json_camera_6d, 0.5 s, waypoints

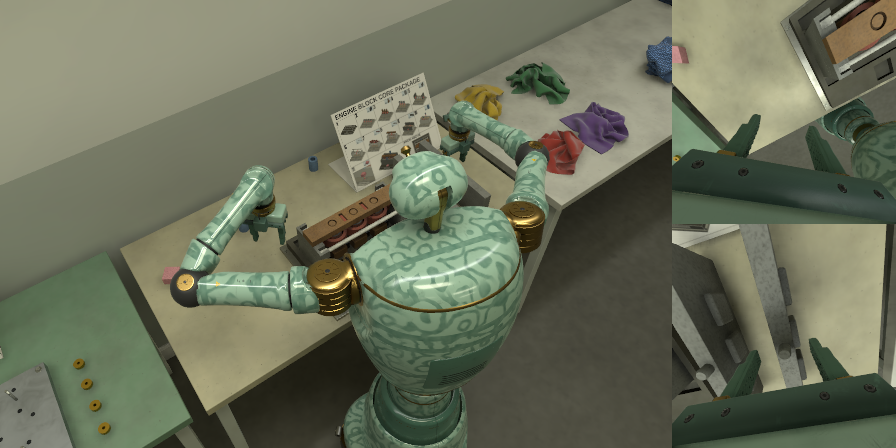R 407 -213 1843, 4 65 76, 84 -43 33, 68. L -181 38 1445, 4 65 76, 98 11 -14, 64. Base. Camera 2221, -4 -65 -76
{"right": {"position": [0.407, -0.213, 1.843], "rotation": [-0.544, -0.623, 0.562, 0.838, -0.434, 0.330], "gripper": 0.068}, "left": {"position": [-0.181, 0.038, 1.445], "rotation": [0.180, -0.749, 0.638, 0.983, 0.113, -0.144], "gripper": 0.064}, "base": [0.000, 0.000, 0.000]}

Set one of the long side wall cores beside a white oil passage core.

{"right": {"position": [0.409, -0.182, 1.877], "rotation": [-0.544, -0.624, 0.561, 0.838, -0.434, 0.330], "gripper": 0.068}, "left": {"position": [-0.181, 0.038, 1.444], "rotation": [0.180, -0.749, 0.638, 0.983, 0.113, -0.144], "gripper": 0.064}, "base": [0.000, 0.000, 0.000]}
